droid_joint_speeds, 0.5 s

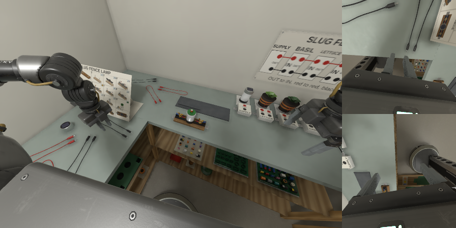R joints 137 49 -126 123 -75 25 -116, 429 -352 271, 0 0 -100, -100 -7 0, 110. L joints 123 66 -123 136 -79 6 49, 362 405 160, 1 0 -100, 96 -30 1, 24. Torso joints 770. Base. Camera 125 20 613, 64 16 -75, 24 -97 0

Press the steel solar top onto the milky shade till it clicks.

[0.01, 0.01, 0.00, 0.01, 0.00, 0.00, 0.01, 0.00, 0.00, 0.00, 0.00, 0.00, 0.00, 0.00, 0.01, 0.78, 0.000, 0.001, 0.000, 0.094]
